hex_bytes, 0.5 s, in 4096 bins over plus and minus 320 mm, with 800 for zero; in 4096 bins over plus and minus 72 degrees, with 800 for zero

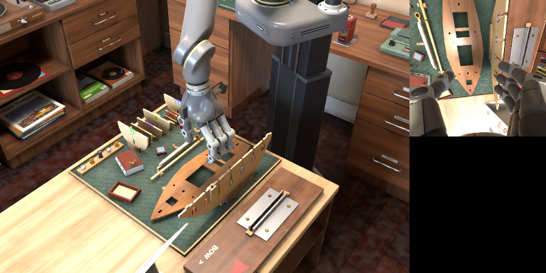R -19 804 918, 7 100 -7, 69 -10 -72, 95, tips 0 -66 176, 30 53 178, 0 53 178, -30 53 178. Base. Camera 1806, -2 64 76, 100 2 0

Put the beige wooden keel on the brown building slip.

8DE9A08AD7CB823762A2280085D80480078B80180078B80180078B801800800800
